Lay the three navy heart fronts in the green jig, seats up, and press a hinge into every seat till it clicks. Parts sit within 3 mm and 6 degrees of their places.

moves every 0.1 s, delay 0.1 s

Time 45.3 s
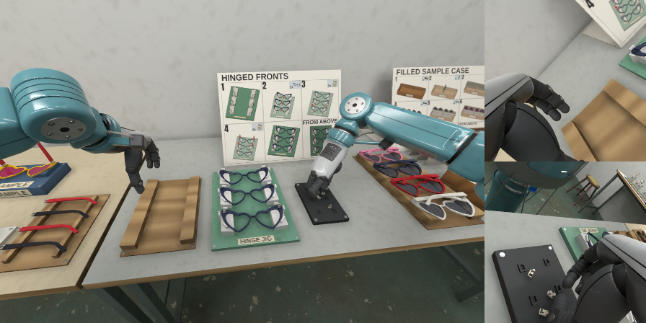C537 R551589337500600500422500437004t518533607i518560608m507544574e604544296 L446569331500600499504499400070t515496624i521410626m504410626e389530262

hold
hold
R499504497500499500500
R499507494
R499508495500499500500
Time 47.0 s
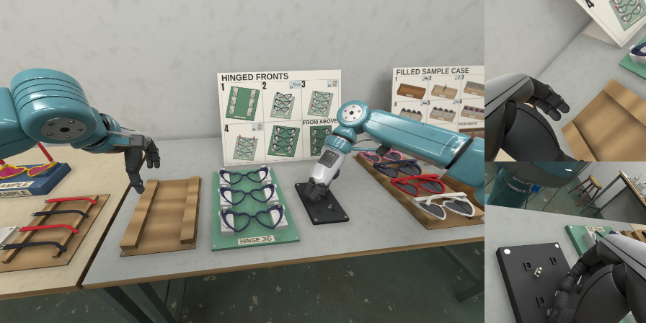C537 R551594335500600500423500436000t518536606i519552608m507544574e605546295 L446569331500600499504499400070t515496624i521410626m504410626e389530262

R500498500m500500497
R499492500500502500500i500496498m500500497
R497484501500505500500t500505498m500500497
R489479503500510500500i501495497m500500497
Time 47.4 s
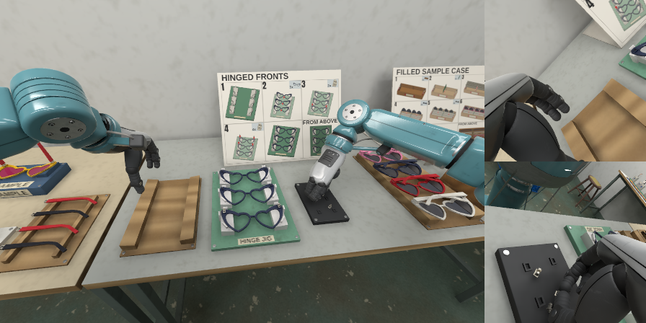C537 R551592335500600500423500437000t518537606i519552608m507544570e605545295 L446569331500600499504499400070t515496624i521410626m504410626e389530262

R481478505500515500500t500506498i501494497m500500497
R474483506500517500500
R470490507500517500500m500500497e493493505
R468496508500517500500e492494506
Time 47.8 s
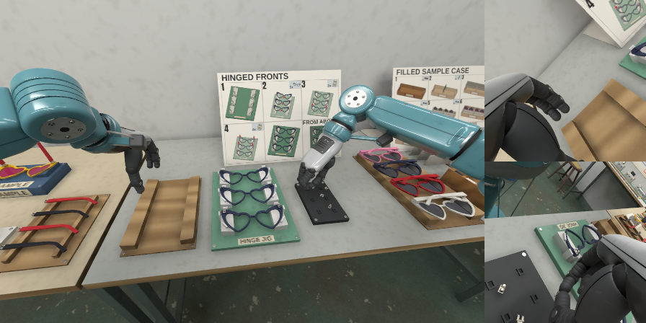C537 R544584337500600500412500453000t517537606i519552608m507544567e604543296 L446569331500600499504499400070t515496624i521410626m504410626e389530262

R467499508500517501500t501506497m500500497e491497506
R467502508500517501500
R469504508501517501500
R475508506501517500500
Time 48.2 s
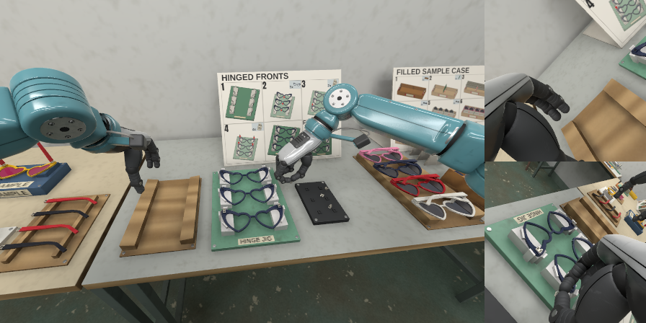C537 R528583341500600500402500479000t518537606i519552608m507544563e599541299 L446569331500600499504499400070t515496624i521410626m504410626e389531262

R482509504500515500500
R490506502500510501500
hold
hold
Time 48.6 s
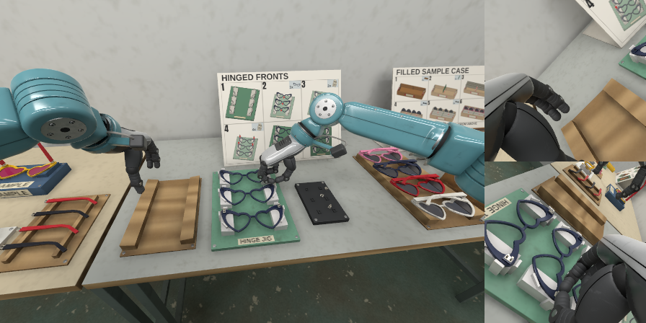C537 R521586343500600500400500497000t518537606i519552608m507544563e598542299 L446569331500600499504499400070t515496624i521410626m504410626e389531262

hold
R497502502499499503500
R494503504499498505500
R495504503
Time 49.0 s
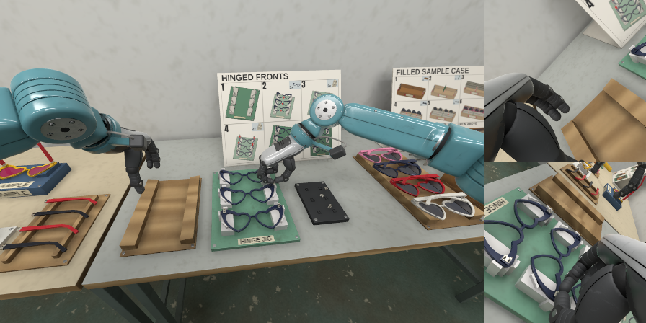C537 R521587343498600499400498497000t518537606i519552608m507544563e598542299 L446569331500600499504499400070t515496624i521410626m504410626e389531262

R498503501500499501500
R500502500
R500502500
R500503500
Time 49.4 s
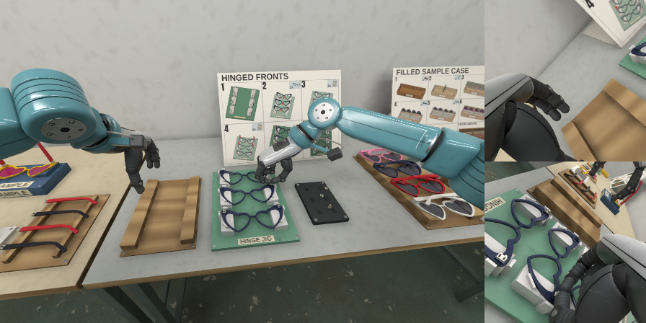C537 R520588344495600499400495495000t518537606i519552608m507544563e597544300 L446569331500600499504499400070t515496624i521410626m504410626e389531262

R501503500t501505498i501496497m500501500
R501502500t500502499i500498499m500501500
R500501500t500499500i500501500m500499500
Rt500498500m500499500
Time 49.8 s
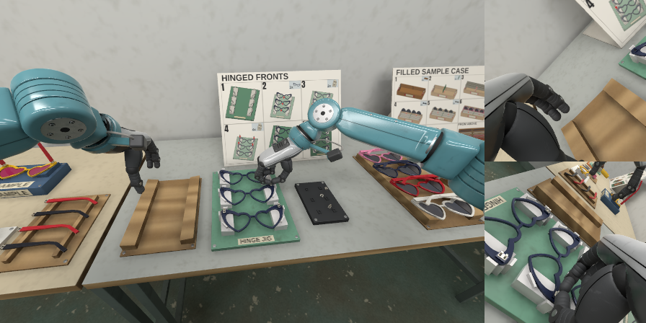C537 R520588344495600499400495495000t518537606i519552608m507545563e597544300 L446569331500600499504499400070t515496624i521410626m504410626e389531262

R500500500t500497500i500502500
R500497500t500497500i499503500
R499494500t500496500i499506500m500500502
R496494500501500497500t500498500i499506500m500500506
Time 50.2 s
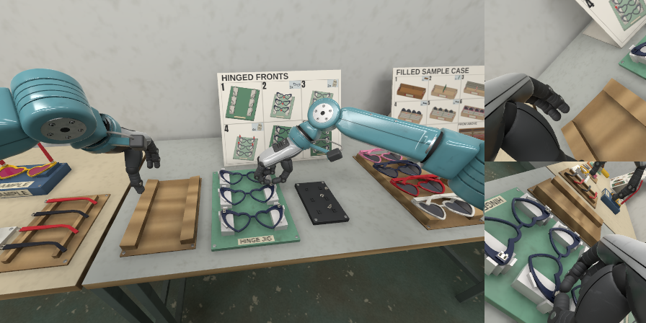C537 R520588344495600499400495495000t517534606i519555608m507544563e597544300 L446569331500600499504499400070t515496624i521410626m504410626e389531262

R493497501501500495500t500501501
Rt500502500m499500506
Rm499500506
Rm500500502
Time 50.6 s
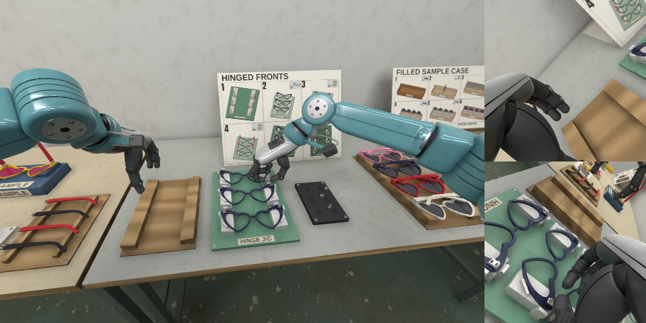C537 R518586344500600500400500495003t517533607i518560608m507544569e595542301 L446569331500600499504499400070t515496624i521410626m504410626e389531262

Rm500500502
Rm500500502
R499502498e501496500
R498503497e501497500
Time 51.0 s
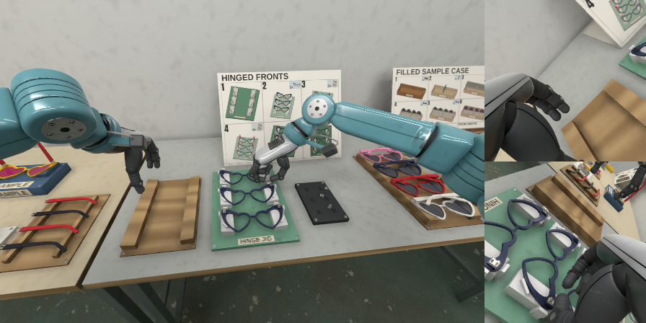C537 R518587344500600500400500495003t517534606i518560608m506543573e595542301 L446569331500600499504499400070t515496624i521410626m504410626e389530262

R499504499
R501507500
R503511500
R504516500500500499500t500499501
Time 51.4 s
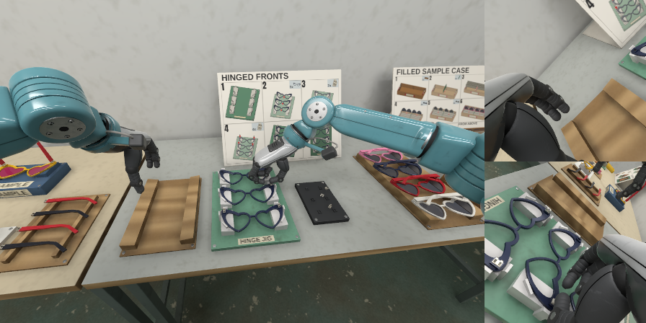C537 R518588343499600500400499495001t517536604i518560608m506543574e596542301 L446568331500600499504499400070t515496624i521410626m504410626e389530262

R504515500t500498503
R502513500
Rt500495506
Rt500494507
R500510499t500493507
R497502499t500492508
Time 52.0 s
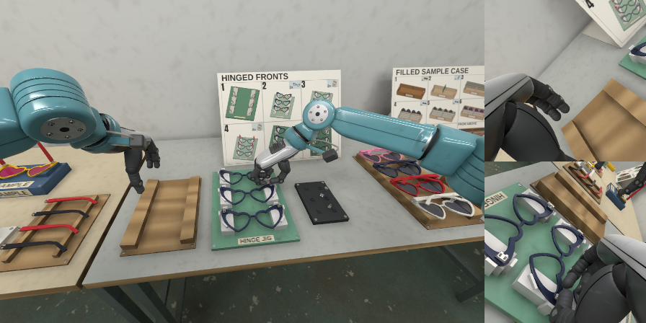C537 R519589344500600501400500495000t518538601i518560608m506543574e596543301 L446568331500600499504499400070t515496624i521410626m504410626e389531262

R495494499t500491508
R496494500t501492508
R500496500t501494505
R505493498500503501500
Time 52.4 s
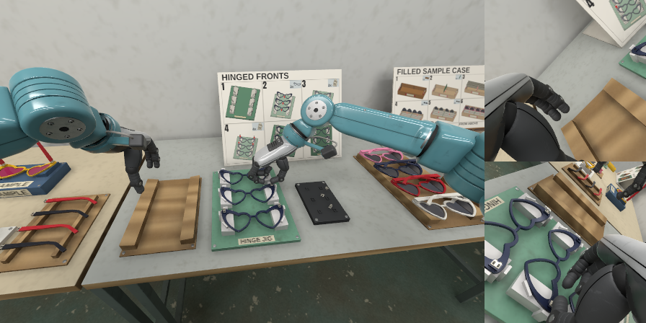C537 R517587343501600500400501495006t518531609i518560608m506543574e595541301 L446568330500600499504499400070t515496624i521410626m504410626e389530262

R511489496500507501500t500498501
R521490493500512500500t500503497
R529494490500516500500t499505496
R533497488500518500500t499505496e536493473
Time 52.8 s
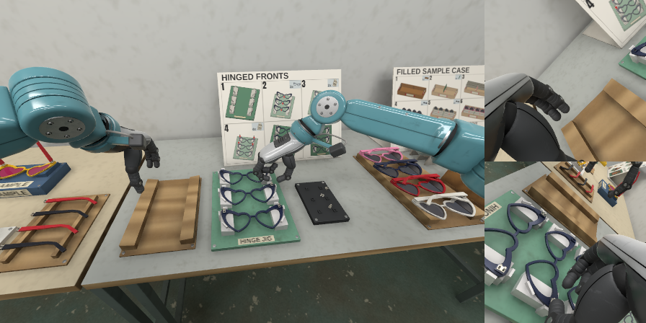C537 R524583341500600500400500508007t518530609i518560608m506543574e605540295 L446568330500600499504499400070t515496624i521410626m504410626e389530262

R534499488500519500500t500503498
R534500488500519500500
R534501488499518500500
R534500488499518500500
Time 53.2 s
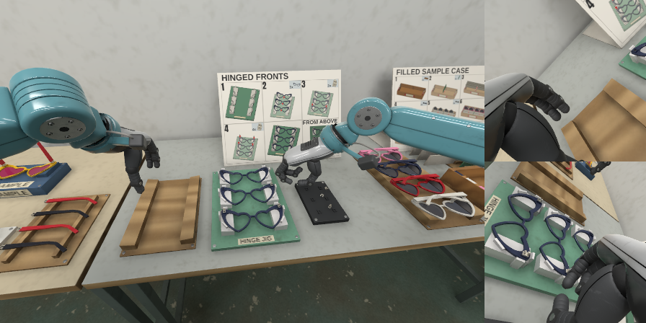C537 R536583337500600501405500532003t518534607i518560608m506543574e615538286 L446568331500600499504499400070t515496624i521410626m504410626e389530262

R534501488500518500500
R533505488500518500500
R531510489500518500500
R524515492499519500500
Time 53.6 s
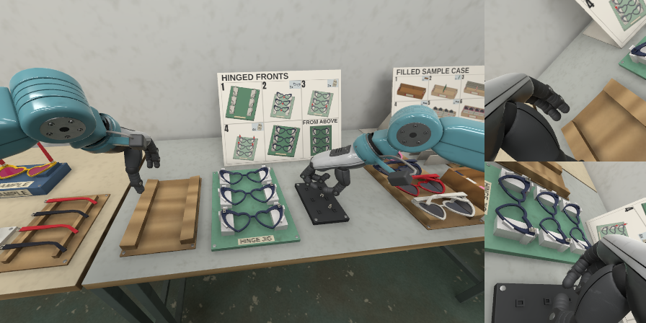C537 R552584331500600500419499559003t518534607i518560608m506543574e628540269 L446568331500600499504499400070t515496624i521410626m504410626e389530262

R515517495499518499500
R507511498500511499500
hold
hold
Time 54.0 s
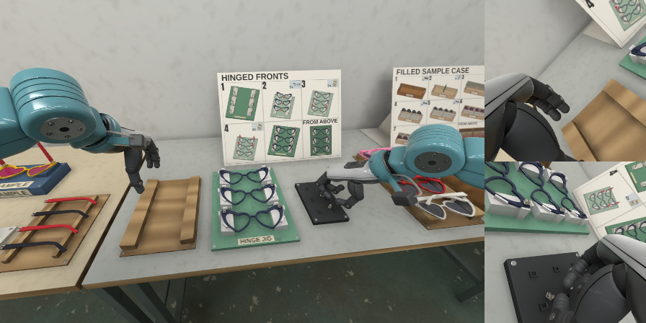C537 R558589329500600500433500574003t518534607i518560608m506543574e630541264 L446569331500600499504499400070t515496624i521410626m504410626e389530262

R500501500
hold
R498504499
R496506499
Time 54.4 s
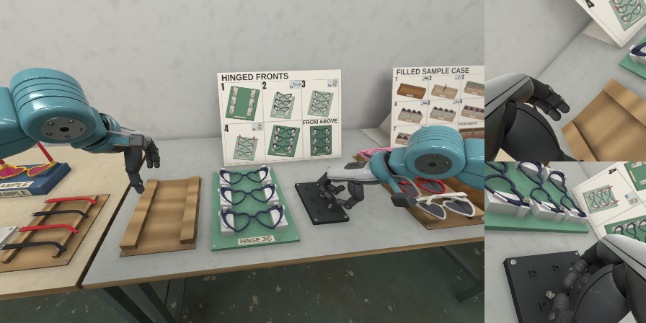C537 R558590329500600500433500574003t518534607i518560608m506543574e630541265 L446568331500600499504499400070t515496624i521410626m504410626e389530262

R496508499
R498507500
R500505500500500501500
R500504500t500501500i501496500
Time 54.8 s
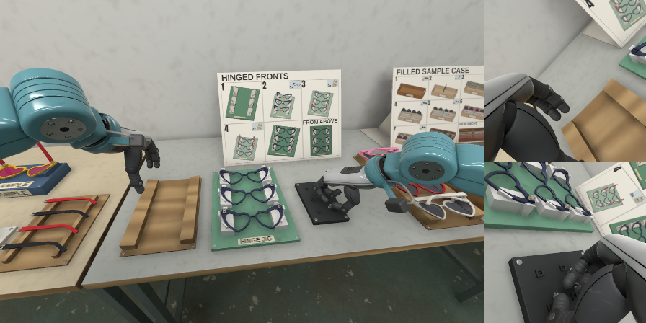C537 R557593329500600500432500574003t518534607i518560608m506543574e629541265 L446568331500600499504499400070t515496624i521410626m504410626e389530262

Rt500503500i501494500
R500502500t500503500
Rt500503499i501494499
Ri500496499
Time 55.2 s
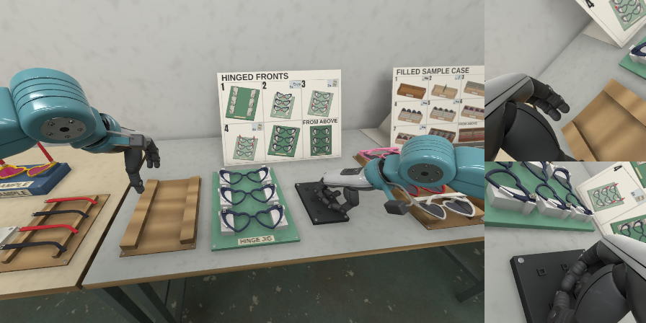C537 R557594328500600500433500574000t518537607i519555608m506543574e629542265 L446568331500600499504499400070t515496624i521410626m504410626e389530262

Rt500499500i500499500
Rt500500499i500498499
Rt501502498i501496498m500500497
Rt501505497i501495497
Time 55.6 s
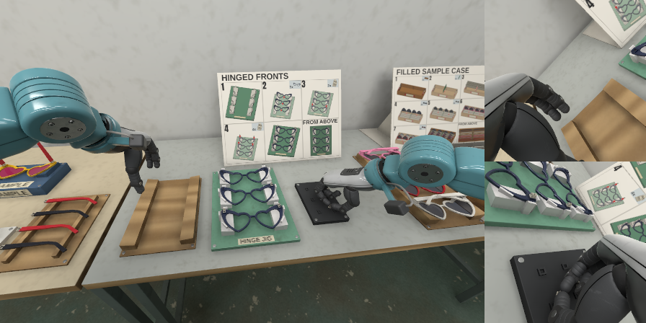C537 R557594329500600500433500574000t518536606i519552608m506543573e629542265 L446569331500600499504499400070t515496624i521410626m504410626e389530262

Rm500500497
R500498500t500506498i501495497m500500497
R498490500500497500500m500500497
R494482501500494500500m500500497
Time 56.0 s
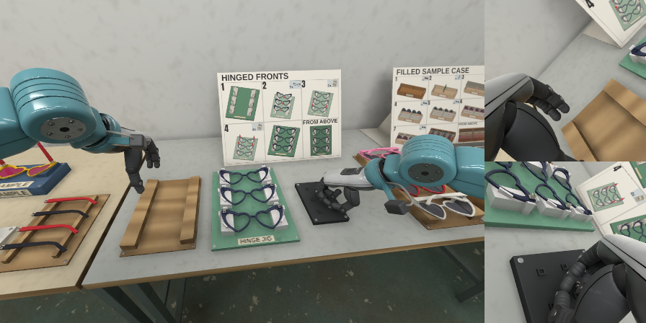C537 R557593328500600500432500574000t518537606i520552608m506543570e629542265 L446569331500600499504499400070t515496624i521410626m504410626e389530262

R481477503500490500500m500500497
R467476506500487500500e483490530
R456484507500485499500m500500497
R450493508500484499500
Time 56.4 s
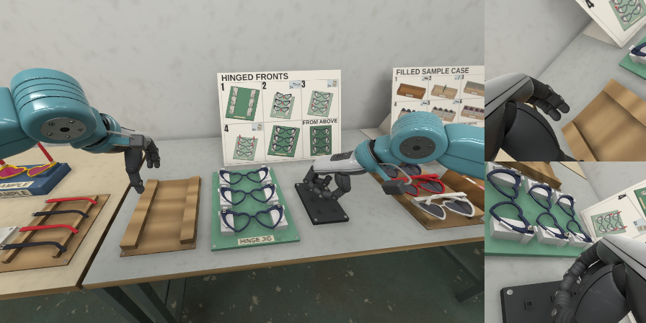C537 R544583331500600500420500560000t518537606i520552608m506544566e623538276 L446569331500600499504499400070t515496624i521410626m504410626e389531262

R448499508500484500500
R447500508500484501500i500494496m500501498
R448500508500484501500e462497535
R448500508500485501500
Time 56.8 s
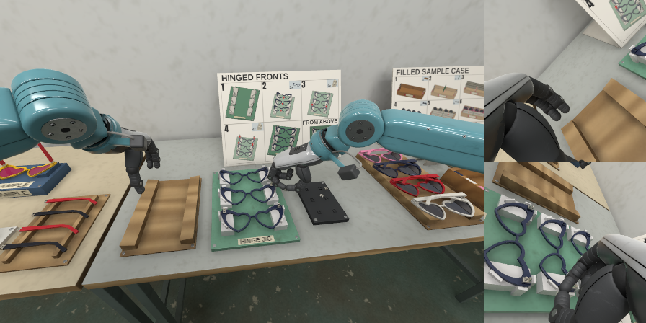C537 R525583334500600500409500541000t518537606i519552608m506544563e612538289 L446569331500600499504499400070t515496624i521410626m504410626e389531262

R448500508501485500500
R448501508501484500500
R449502508500484500500
R451504508500485501500e451504519
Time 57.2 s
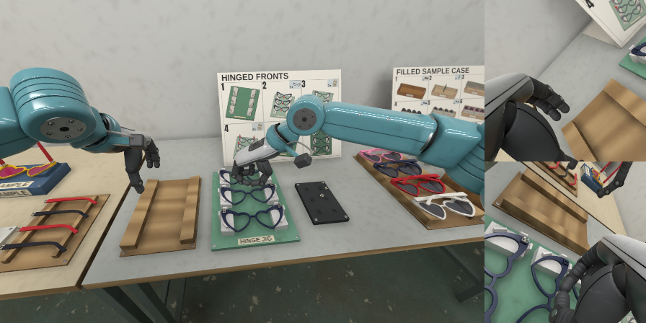C537 R503583337500600500402501519000t518537606i519552608m506545563e593538302 L446568331500600499504499400070t515496624i521410626m504410626e389530262

R462507505501485501500
R476509503501486501500
R489507502500491501500
hold
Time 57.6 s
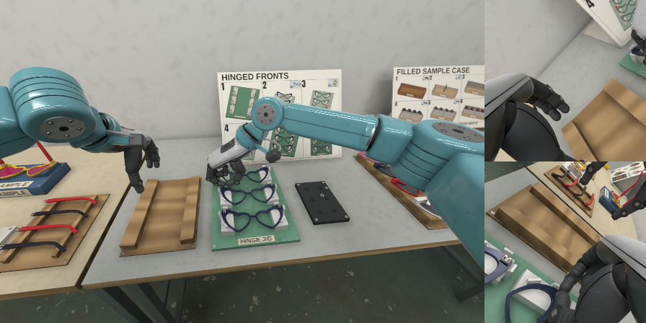C537 R489586339500600500400500498000t518537606i519552608m506545563e576540308 L446568330500600499504499400070t515496624i521410626m504410626e389530262

R500500500501499500500
hold
R500501500
R498502502499499501500
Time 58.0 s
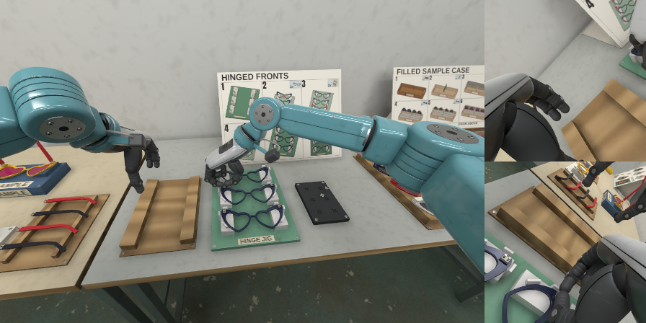C537 R488586339500600500400500496000t518537606i519552608m506545563e575541308 L446568330500600499504499400070t515496624i521410626m504410626e389530262

R496503502498498501500
R497503502499498501500
R499503501
R500502500
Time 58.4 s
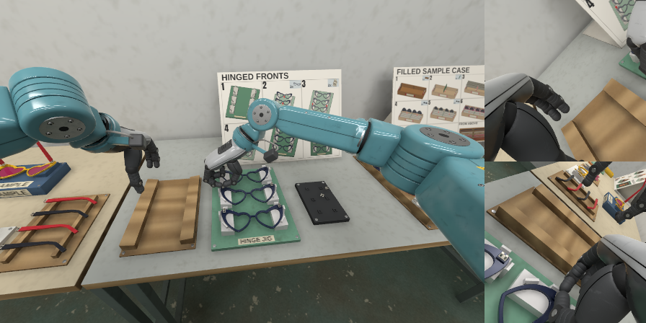C537 R487587340498600499400498494000t518537606i519552608m506545563e573543308 L446568330500600499504499400070t515496624i521410626m504410626e389530262

R500503500
R500503500
R501502500t500504498i501495497
Rt500501499i500498499
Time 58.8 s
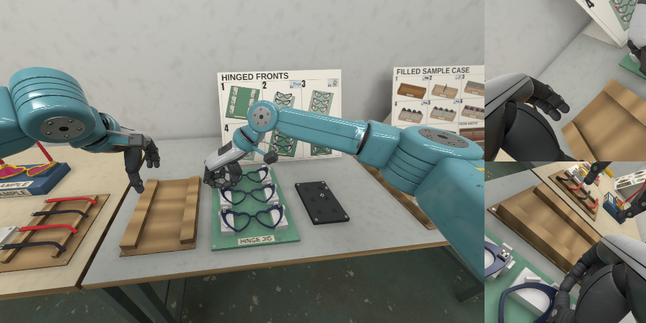C537 R487588340498600499400498494000t518537606i519552608m506545563e573543308 L446568330500600499504499400070t515496624i521410626m504410626e389530262

R500501500t500499500i500501500
R500500500t500498500
R500499500t500497500i500503500
R499496500t500497500i499503500
